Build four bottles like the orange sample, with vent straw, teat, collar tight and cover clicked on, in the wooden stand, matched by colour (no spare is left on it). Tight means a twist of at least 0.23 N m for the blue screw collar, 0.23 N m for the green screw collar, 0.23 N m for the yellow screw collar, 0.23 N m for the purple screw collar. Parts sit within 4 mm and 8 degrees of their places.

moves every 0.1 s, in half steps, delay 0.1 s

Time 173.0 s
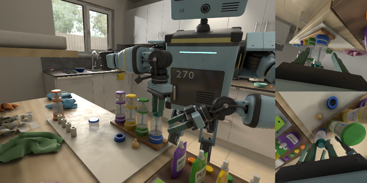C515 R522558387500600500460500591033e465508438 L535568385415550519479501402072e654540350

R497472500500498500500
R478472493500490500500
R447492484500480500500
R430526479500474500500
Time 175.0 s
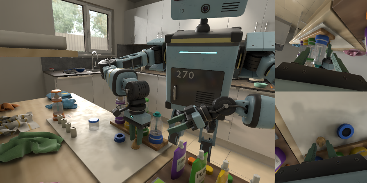C515 R501587381500600500434500575032e463520446 L535569385415550519479501402072e654540350

R500506500500502500497
R500504500500500500496
R500502500500500500500
R500502500500500500497
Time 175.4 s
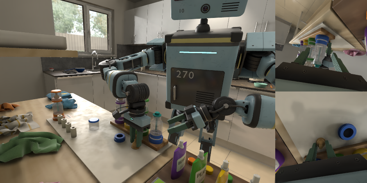C515 R501589381500600500434500575028e463521446 L535568385415550519479501402072e654540350

hold
hold
hold
hold
R500484500
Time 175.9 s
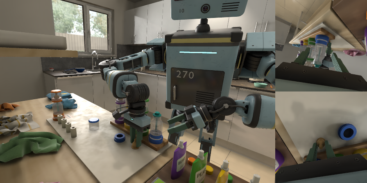C515 R501589381500600500434500575025e463521446 L535569385415550519479501402072e654540350

R502462501
R509432502500496500500
R516414505500494500500
R524402508500490500500
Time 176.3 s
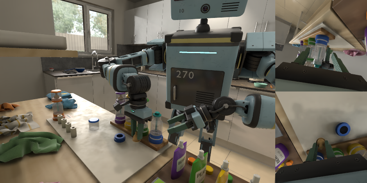C515 R502578381500600499433500574025e462517446 L535569385415550519478501402072e654540350

R530402511502488501500e497450488
R537400511502486501500e502446484
R543408513501484498500e506454482
R553428516501478498500
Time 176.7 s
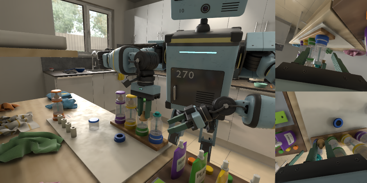C515 R509557384500600499426500567025e461507444 L535568385415550519479500402072e654540350

R561458520503474500500
R553480516500478500500
R539498512500486500500
R518504506500494500500
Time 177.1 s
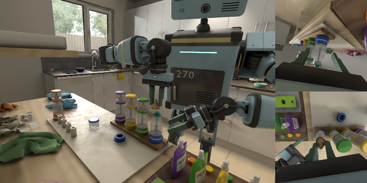C515 R520548387500600499416500554025e464502439 L535569385415550519479501402072e654539350

hold
hold
R500510497501500498500
R500520497
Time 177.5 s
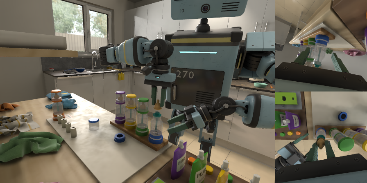C515 R522549388500600500415500553025e465502438 L535568385415550519479501402072e654539350

R498524499
R500522500500498500500
R500520500
R500516500
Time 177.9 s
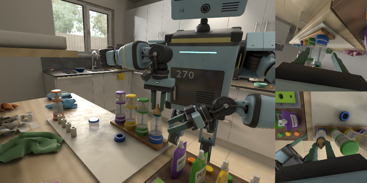C515 R522554388500600500415500552025e465505438 L535569385415550519479501402072e654539350

hold
R500502500
hold
hold
Re498484499
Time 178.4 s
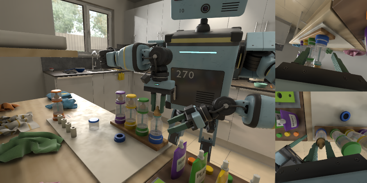C515 R522556388500600500415500552025e465506438 L535568385415550519479501402072e654539350

Re498460499
Re498446499
Re501444498
Re504444498
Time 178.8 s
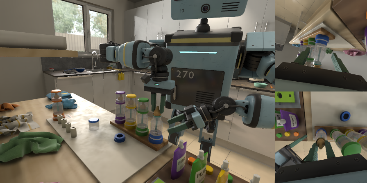C515 R522556387500600500415500552025e465499438 L535569385415550519479501402072e654539350

Re507444498
Re508450499
hold
hold
